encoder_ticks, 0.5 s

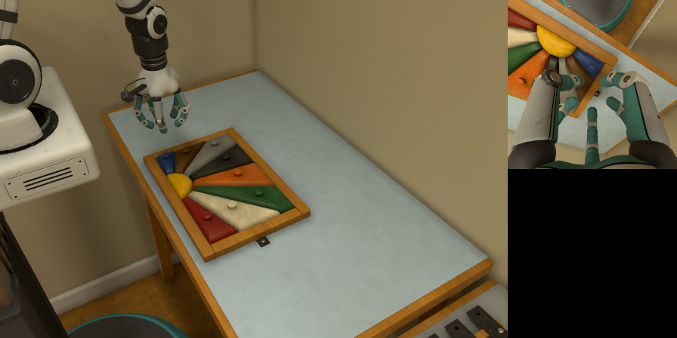R joints -29 21 137 0 22 -35, 368 174 143, 0 0 -100, 42 91 0, 51, tips 0 -35 146, 32 -10 146, 19 27 146, -20 27 146, -32 -10 146. Torso joints 830. Base. Camera 113 -744 763, 37 67 -65, 87 -49 -2
1713,2283,3605,2046,2300,1646,51,0,-35,146,32,-10,146,19,27,146,-20,27,146,-32,-10,146,830,0,0,2048

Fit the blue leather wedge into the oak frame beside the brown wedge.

1714,2224,3581,2046,2387,1645,56,0,-36,147,35,-12,147,21,29,146,-21,29,147,-34,-11,147,830,0,0,2048
